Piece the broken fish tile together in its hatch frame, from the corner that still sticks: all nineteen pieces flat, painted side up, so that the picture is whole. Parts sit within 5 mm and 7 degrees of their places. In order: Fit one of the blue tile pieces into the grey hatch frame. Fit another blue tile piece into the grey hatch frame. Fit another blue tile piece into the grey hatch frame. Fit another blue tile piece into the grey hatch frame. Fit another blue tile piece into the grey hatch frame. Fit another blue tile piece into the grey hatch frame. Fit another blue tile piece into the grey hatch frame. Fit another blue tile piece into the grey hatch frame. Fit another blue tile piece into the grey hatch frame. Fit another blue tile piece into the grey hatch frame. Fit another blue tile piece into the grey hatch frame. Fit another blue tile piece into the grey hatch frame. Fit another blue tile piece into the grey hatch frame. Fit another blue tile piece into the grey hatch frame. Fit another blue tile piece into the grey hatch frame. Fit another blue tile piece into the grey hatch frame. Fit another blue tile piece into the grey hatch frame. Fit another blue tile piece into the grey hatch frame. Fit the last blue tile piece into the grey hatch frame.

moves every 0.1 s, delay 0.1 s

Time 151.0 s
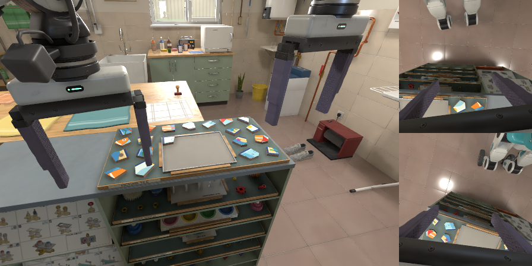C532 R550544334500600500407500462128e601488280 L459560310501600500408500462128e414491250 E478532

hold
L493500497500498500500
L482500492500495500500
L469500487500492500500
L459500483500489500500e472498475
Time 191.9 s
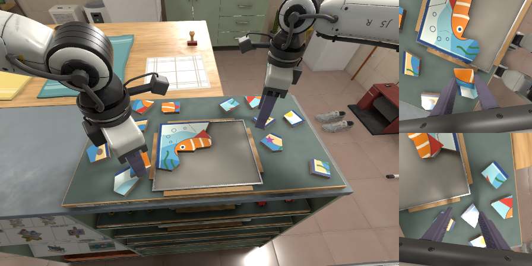C550 R546595343500600502536498593063e603522294 L466595304496600504564506423041e402500279 E495550

R505501502 L538500509502456501500e546493516
R500504501500500500500 L538502509501457501500e546496513
R499507500 L537503509501458500500e544499510
R500509500499500500500 L532504508501465500500
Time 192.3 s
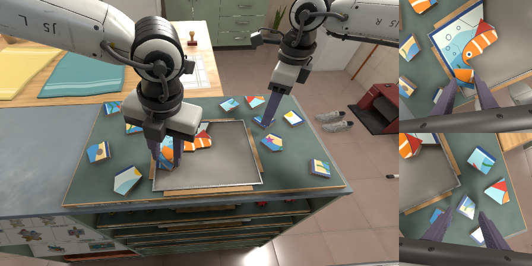C550 R550595345500600501548499588063e605522293 L483595308491600501597509479041e424497286 E495550

R500509500 L523504506501474500500
L512503503500486500500
L504501501500496499500
L500500500501500499500
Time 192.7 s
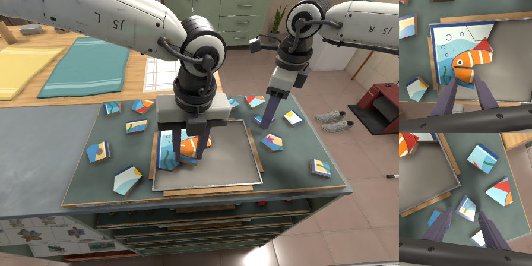C550 R550599345500600500548500588063e604524293 L493597310490599498598510519041e436498289 E495550

hold
R500500500
R500501500 L500501500
R499505499 L499507500
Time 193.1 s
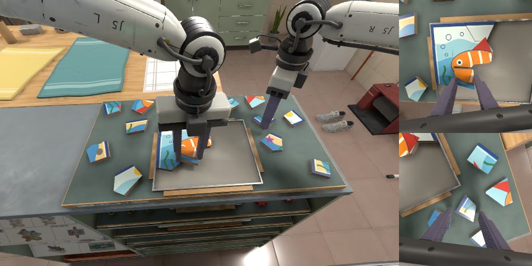C550 R550599345500600500548500588063e604524293 L493597310491600498598509519041e435498288 E495550

R499508499 L499513499
R500509500 L498511501
R500507500 L497504502
R500504500 L498500502
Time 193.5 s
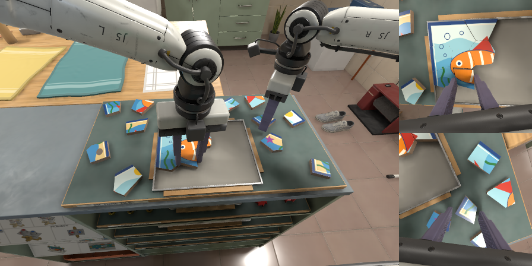C550 R550601345500600500548500588063e604525293 L493601310491600498598509519041e435500289 E495550

R500502500 L499500501
hold
hold
R500500500500500500485 L500500500500500500507
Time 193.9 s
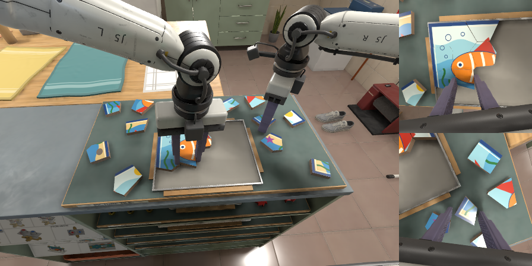C550 R550603345500600500548500588063e604525294 L492601311491600498598509519041e435500289 E495550

hold
hold
hold
hold
hold
